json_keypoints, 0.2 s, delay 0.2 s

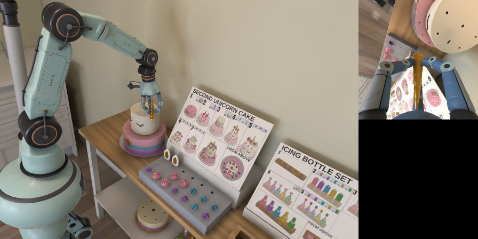R 445 70 231, 9 -8 -99, 93 36 6, 17, tips 0 -17 145, 14 8 145, -14 8 145. Base. Camera 62 -872 845, 41 73 -54, 89 -44 8
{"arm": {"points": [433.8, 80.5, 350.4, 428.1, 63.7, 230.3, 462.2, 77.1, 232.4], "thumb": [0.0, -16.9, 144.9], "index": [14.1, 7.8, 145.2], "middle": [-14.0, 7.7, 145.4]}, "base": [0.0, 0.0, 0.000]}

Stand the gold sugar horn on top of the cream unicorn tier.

{"arm": {"points": [444.3, 179.2, 399.4, 445.2, 165.7, 279.7, 465.2, 173.9, 280.9], "thumb": [0.0, -13.1, 143.2], "index": [5.3, 4.5, 141.2], "middle": [-5.4, 3.7, 141.4]}, "base": [-0.1, 0.2, 0.000]}
